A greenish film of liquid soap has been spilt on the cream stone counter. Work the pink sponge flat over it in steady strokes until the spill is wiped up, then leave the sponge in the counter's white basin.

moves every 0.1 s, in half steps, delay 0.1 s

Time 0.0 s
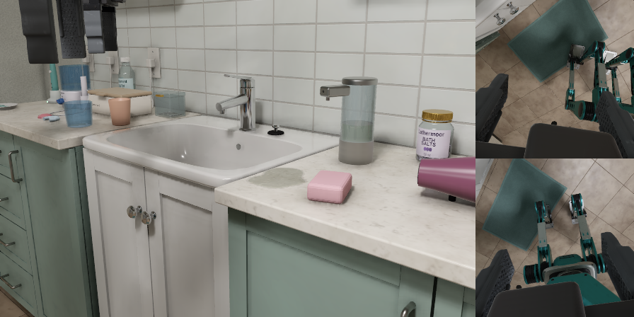C516 R450510385500600500502500400094e434468315 L439511475500600500502500400094e372473502

hold
L501504502501500497500
L505510506500500491500
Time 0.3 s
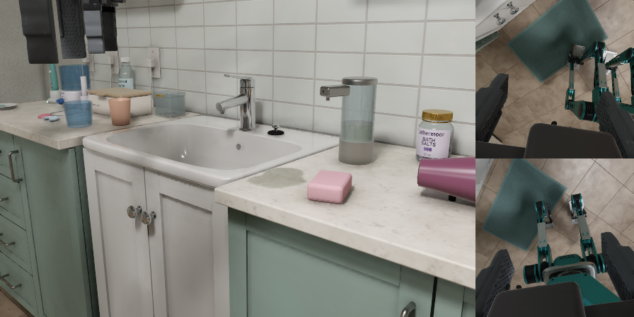C516 R450510385500600500502500400094e434468315 L439512476500600500502500400094e372473502

L510522513499500483500
L515536518499500474500
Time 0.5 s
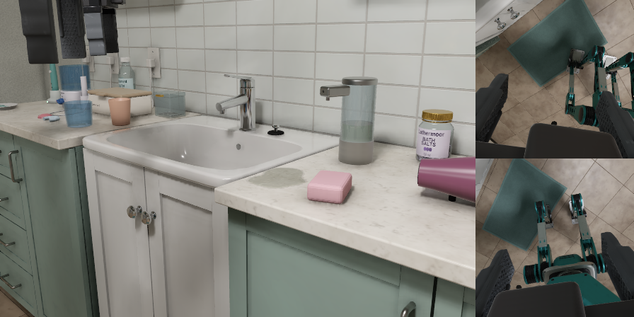C516 R450510385500600500502500400094e434468315 L440514477507600500502500400094e370477505

L517542523501500469500
L520544524502500466500
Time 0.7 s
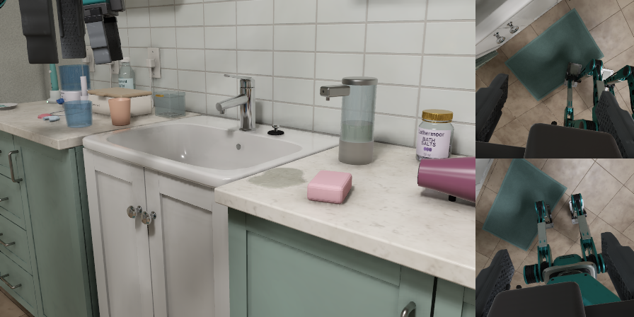C516 R450510385500600500502500400094e434468314 L442517479516599500502500400094e369481507

L529546520501498464500e487604534
L541548512501496464500e481570517
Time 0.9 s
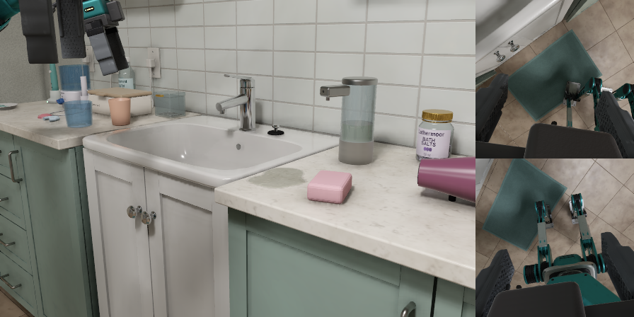C516 R450510385500600500502500400094e434468314 L445524482532595500502500400094e366498513

L554546498500492471500e500538509
L567542483499486478500e552554514
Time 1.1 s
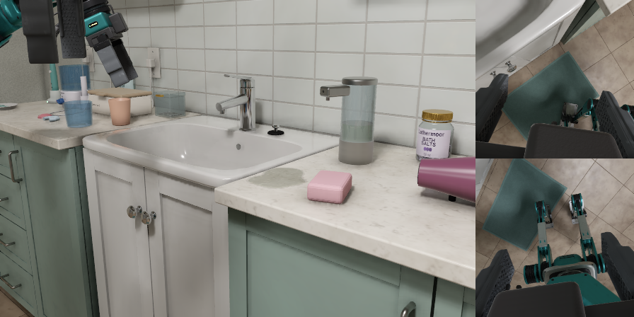C516 R450510385500600500502500400094e434468314 L451529482543590501505499400094e366502514

L569536478499486487500e600606516
L552522479498488495500e622634502
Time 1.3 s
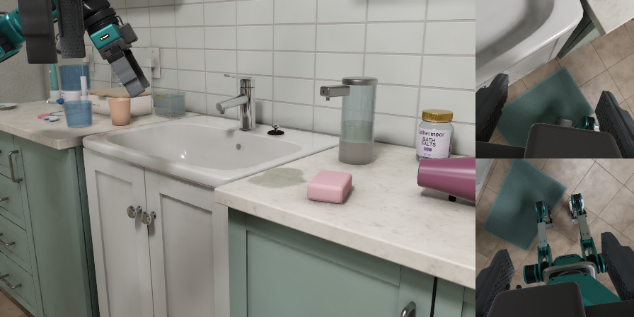C516 R450510385500600500502500400094e434468314 L457532479547588503509499400094e370506515

L535510484497490499500e603608486
L529506482497492499500e571562483
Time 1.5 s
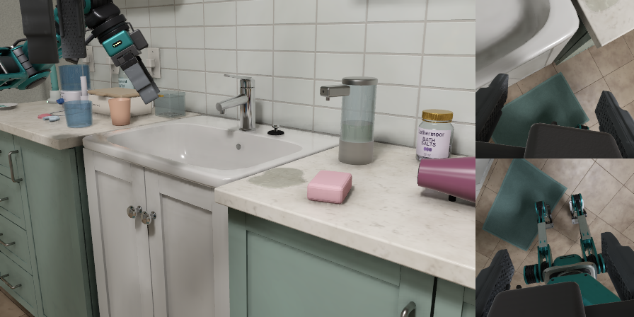C516 R450510385500600500502500400094e434468314 L462534477548588504513497401094e383521516

L529508482498492501500e554528484
L531508482498494501500e544512486
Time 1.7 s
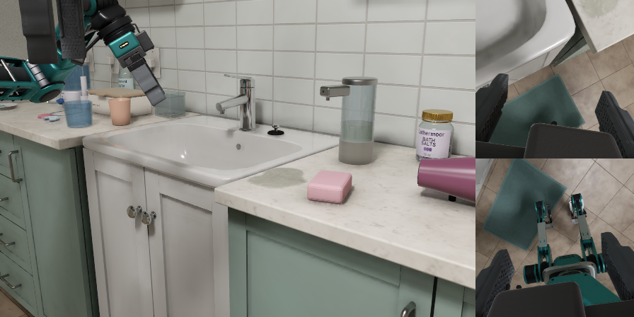C516 R450510385500600500502500400094e434468315 L466535475547588505517496402094e395529513

L549514471498490501500e559508480
L570520460496484502500e582504467
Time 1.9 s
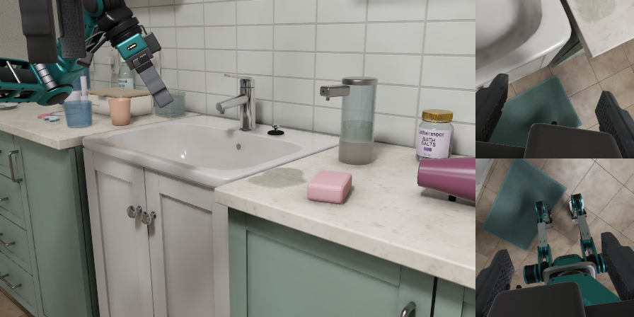C516 R450510385500600500502500400094e434468314 L471536472547588506521495402094e401530511

L583520451495480502500e589494460
L587520450495480502500e582490458
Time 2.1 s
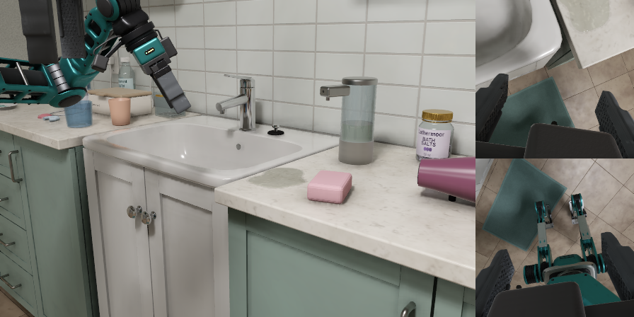C516 R450510385500600500502500400094e434468315 L480539467545589508528494404094e411530506

L587522450496480502500e581494450
L587524450496480502500
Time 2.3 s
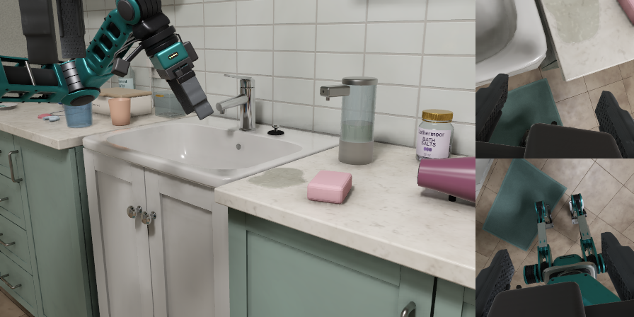C516 R450510385500600500502500400094e434468315 L487540463544589509534493406094e415529504

L587522450494480501500
L585522450494478501500
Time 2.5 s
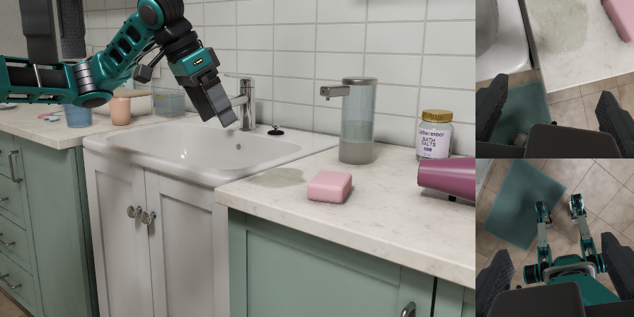C516 R450510385500600500502500400094e434468315 L496543457542590511541492409094e424529497

L585522450494478501500
L587524450495480502500
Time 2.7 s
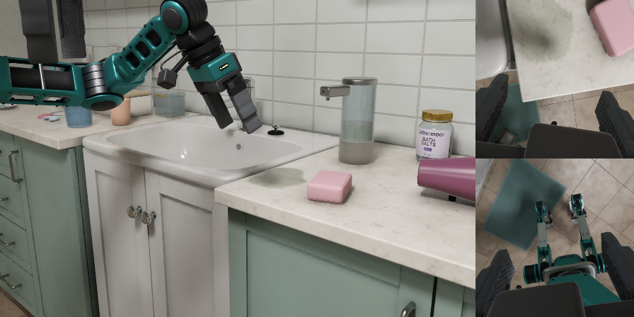C516 R450510385500600500502500400094e434468315 L506545451540591513548491413094e432530489

L585524450495482502500
L580522453494482501500
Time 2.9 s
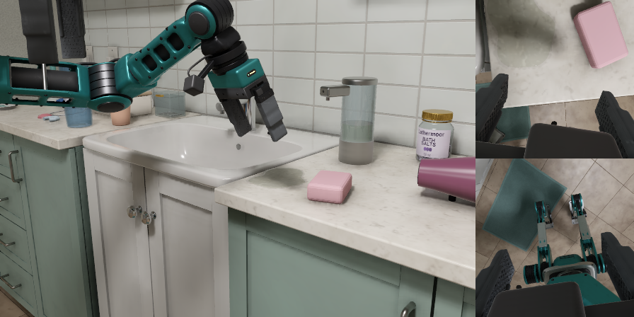C516 R450510385500600500502500400094e434468315 L515548446538591514555490417094e439529480

L564518462494484501500
L544512476496490500500
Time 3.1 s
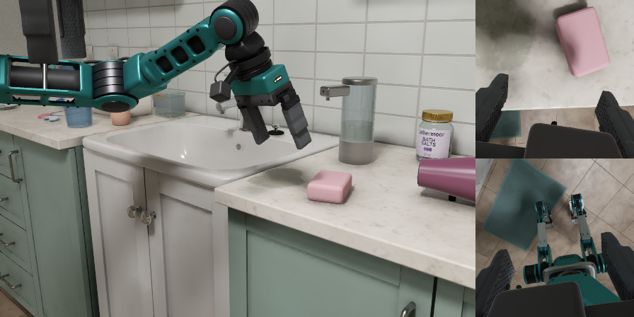C516 R450510385500600500502500400094e434468315 L523550441536592515561489421094e444527470

L524508489497494499500
hold
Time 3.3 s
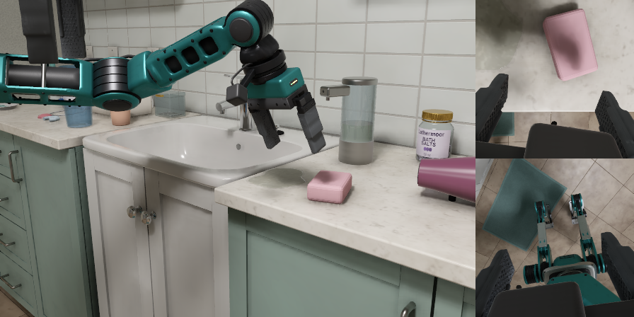C516 R450510385500600500502500400094e434468315 L527551439536592516564488424094e447525463

hold
L500502500
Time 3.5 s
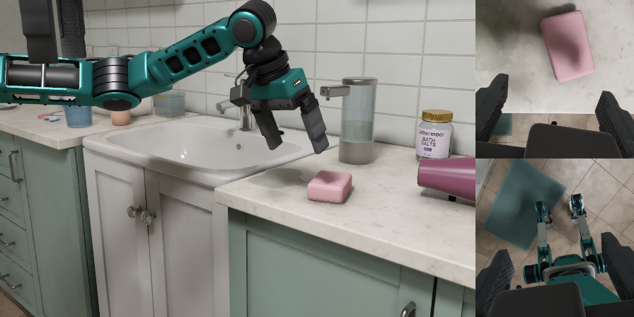C516 R450510385500600500502500400094e434468315 L528551438536592516564488424094e447525463

hold
L503504501
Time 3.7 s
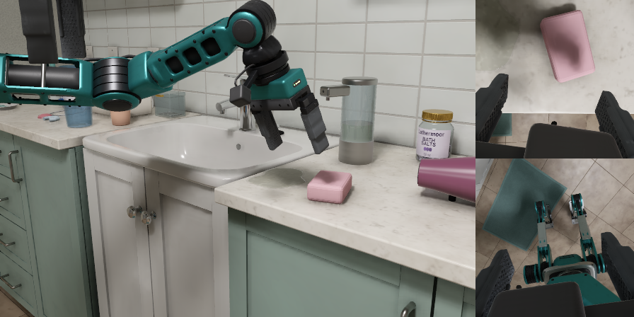C516 R450510385500600500502500400094e434468315 L528551438536592515564488424094e447526463

L513510501504494498500
L527518501508486494500
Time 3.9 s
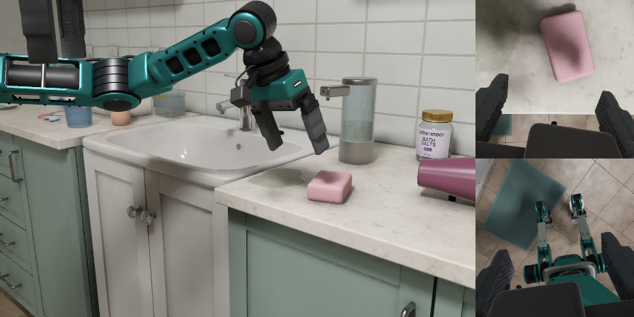C516 R450510385500600500502500400094e434468314 L529552439536592517565488425094e448526462

L543528503511480491500
L548536505513476490500
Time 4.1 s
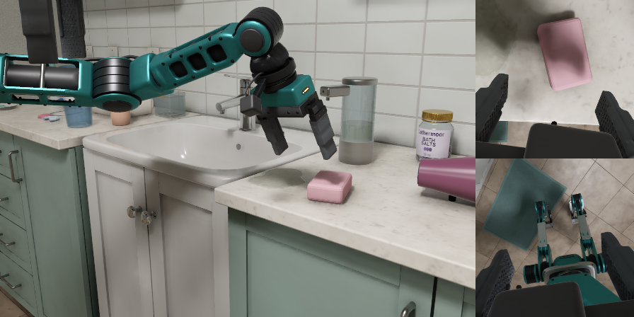C516 R450510385500600500502500400094e434468315 L533555439538590523570489429094e449525457

L545542508513478490500
L540544510509484491500
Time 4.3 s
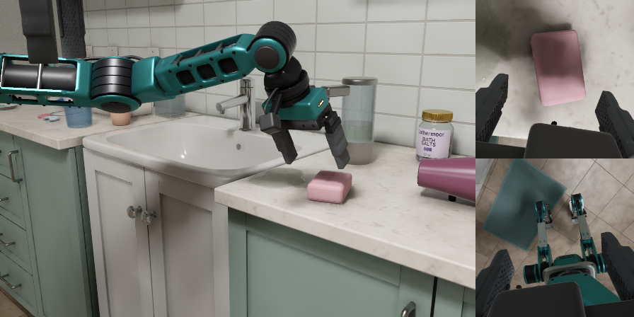C516 R450510385500600500502500400094e434468315 L538559440538587531576490435094e450525450

L528544514505490496500
L517540514503496497500
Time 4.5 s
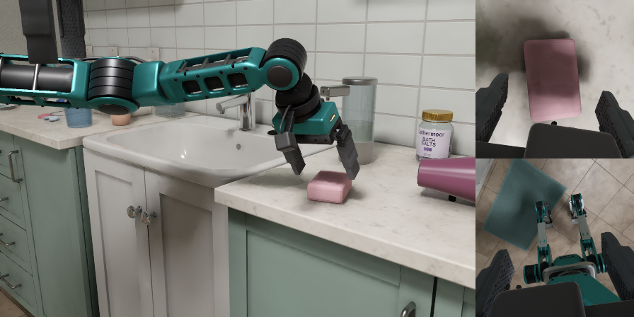C516 R450510385500600500502500400094e434468315 L541563441538586534578490438094e451525447

L510534513
L506524508
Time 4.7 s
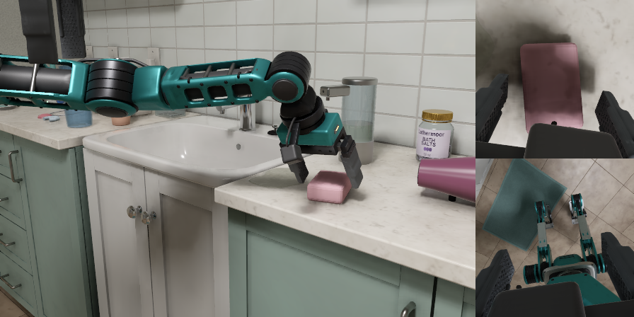C516 R450510385500600500502500400094e434468315 L543568442539585535578489439094e451526443

L503510503
hold
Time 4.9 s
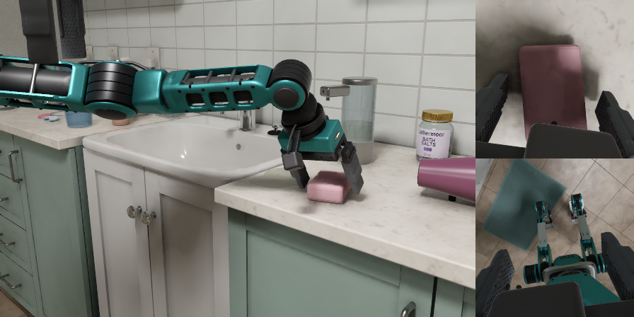C516 R450510385500600500502500400094e434468315 L543570443539585535578489438094e451526443

L500500500
L500500500500500500460
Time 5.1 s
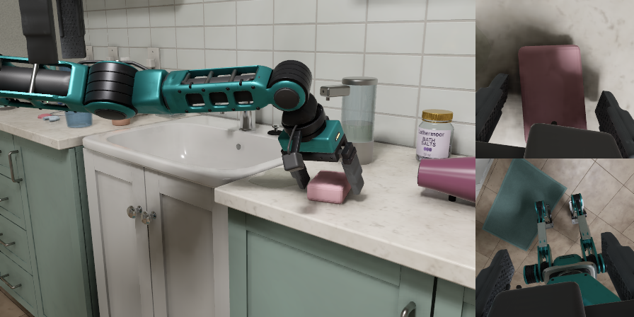C516 R450510385500600500502500400094e434468315 L543570443539585535578489438094e451526443

L500500500500500500460
L500500500500500500460
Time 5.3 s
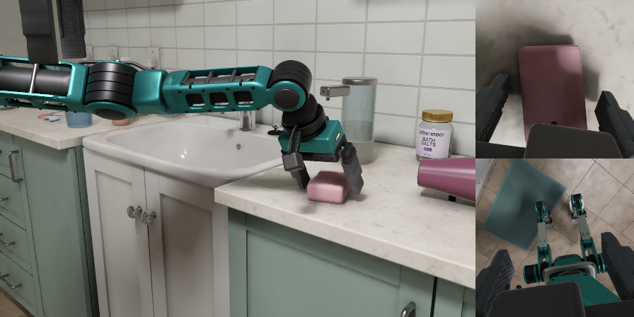C516 R450510385500600500502500400094e434468315 L543570443539585535578489438089e451526443

L500500500500500500460
L500500500500500500464
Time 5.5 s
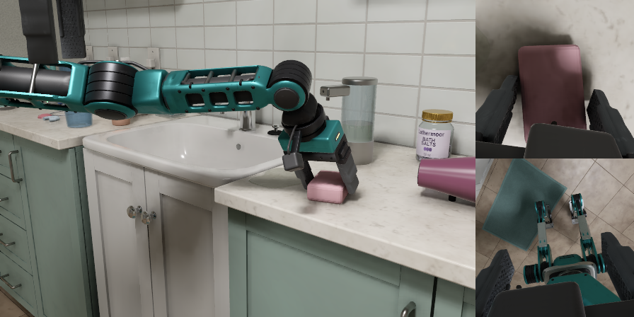C516 R450510385500600500502500400094e434468315 L543570443539585535578489438071e451526443

L500500500
hold
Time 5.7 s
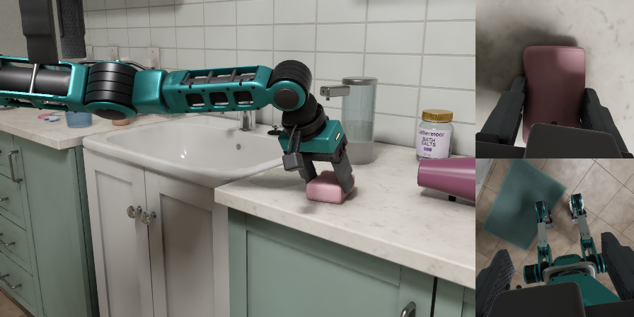C516 R450510385500600500502500400094e434468315 L543569443539585535578489438049e451526443

hold
hold
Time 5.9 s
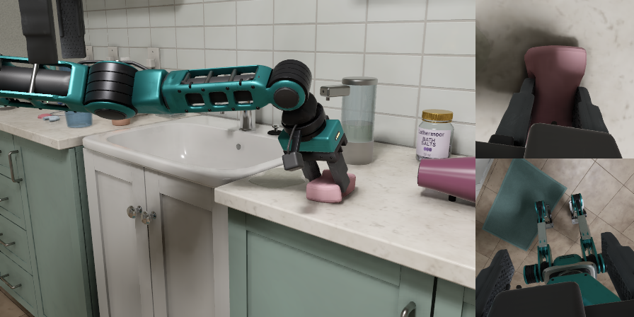C516 R450510385500600500502500400094e434468315 L543569443539585535578489438041e451526443

hold
L500502500501500502497
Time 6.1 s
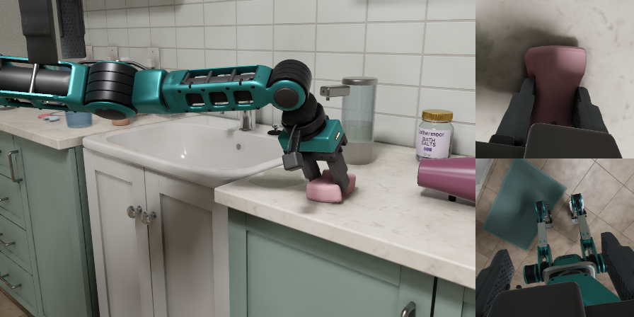C516 R450510385500600500502500400094e434468315 L543569443539585535578489438041e451526443

hold
hold
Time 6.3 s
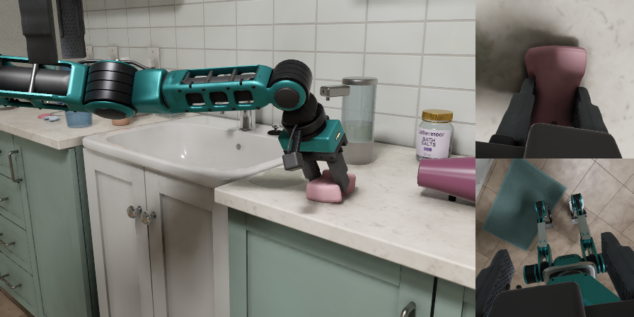C516 R450510385500600500502500400094e434468315 L543569443539585535578490438040e451526442

hold
hold
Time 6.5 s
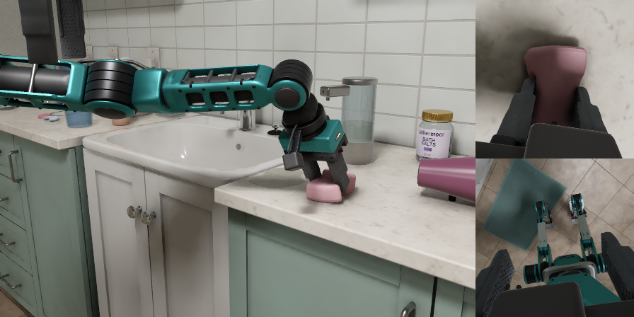C516 R450510385500600500502500400094e434468315 L543569443539585535578490438040e451525442

L496484502
L491468509
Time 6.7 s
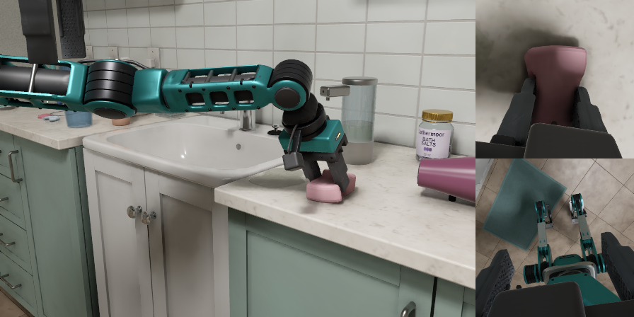C516 R450510385500600500502500400094e434468315 L543569443539585535578490438040e451525442

L478462523500504500500e492504570
L461468535501508502500e482514596
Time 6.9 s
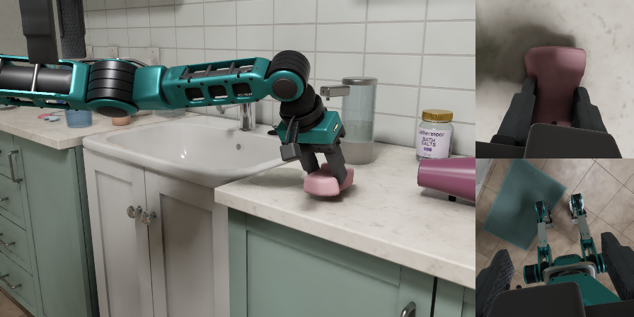C516 R450510385500600500502500400094e434468315 L542565444539585535578490438040e451525445

L444480547502512504500e472524607
L432490557502514504500e457532614
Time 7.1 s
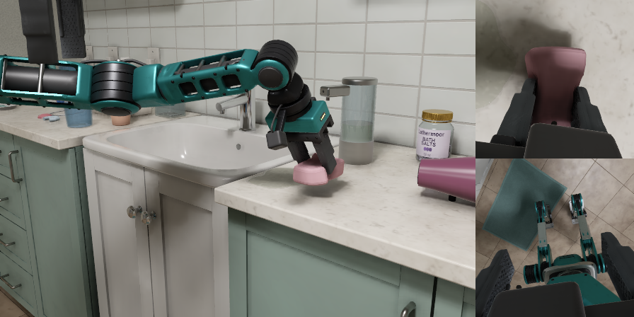C516 R450510385500600500502500400094e434468314 L537562448540585534575491435040e449527455

L424498565502516504500e446528614
L423502568503518503500e439520607
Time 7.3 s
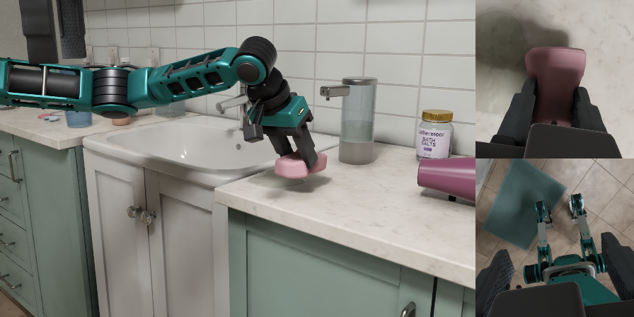C516 R450510385500600500502500400094e434468314 L527561457541585532571492430040e442531474

L426508564504518505500
L432514557502516505500
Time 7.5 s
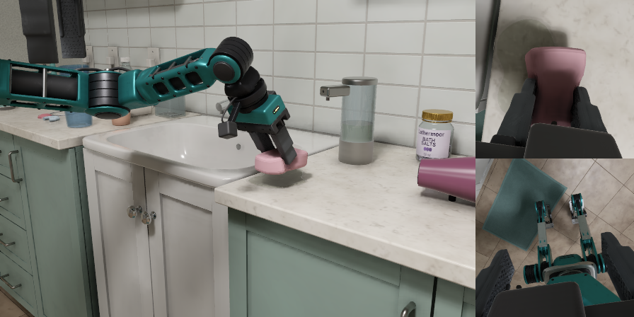C516 R450510385500600500502500400094e434468314 L521561462542585531567494426040e438532480

L449526543502510504500
L475540522501506502500
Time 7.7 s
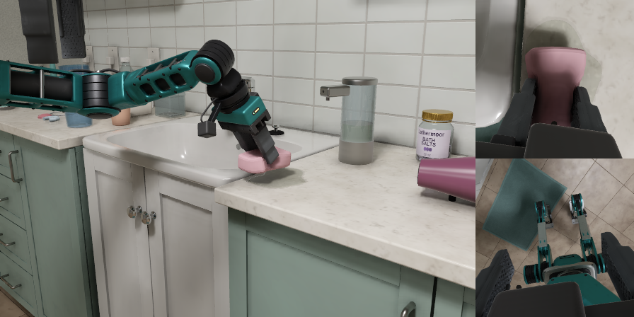C516 R450510385500600500502500400094e434468314 L513564469543586529562496422039e429535491

L493542508
L498534501
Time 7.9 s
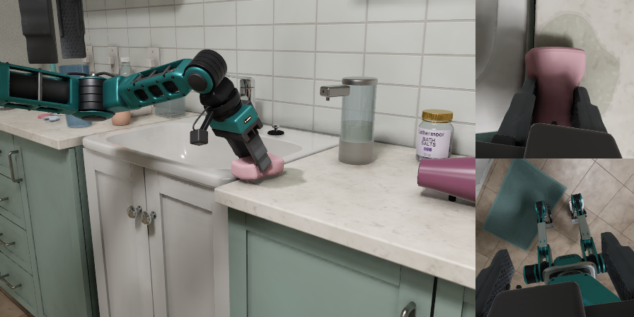C516 R450510385500600500502500400094e434468314 L512569470543586529561496421040e427537492

L500522500
hold
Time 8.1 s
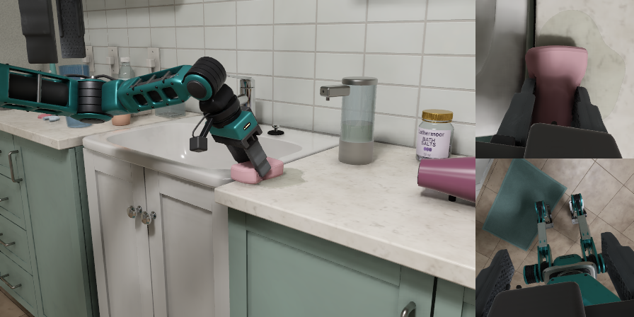C516 R450510385500600500502500400094e434468314 L512570470544585529561495421040e427537492

L500512500
hold
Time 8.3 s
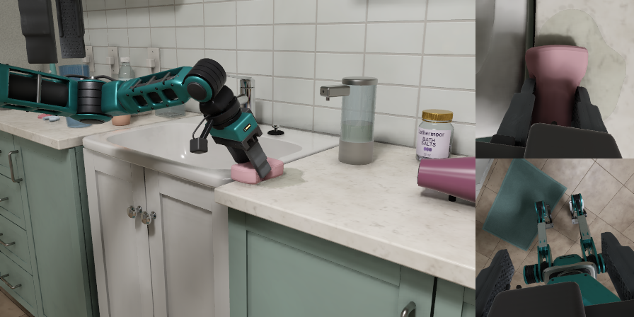C516 R450510385500600500502500400094e434468314 L512570470543585529561495421040e427538492

hold
hold
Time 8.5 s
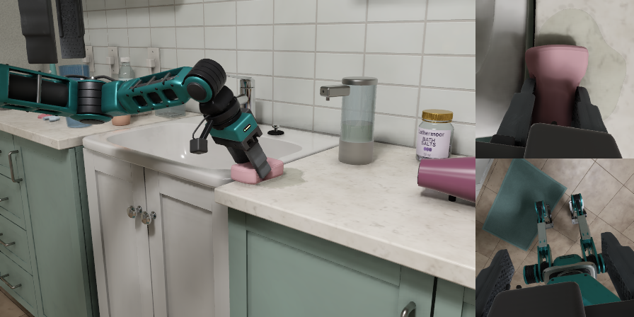C516 R450510385500600500502500400094e434468314 L512570470543585529561495421040e427538492

hold
L505508496
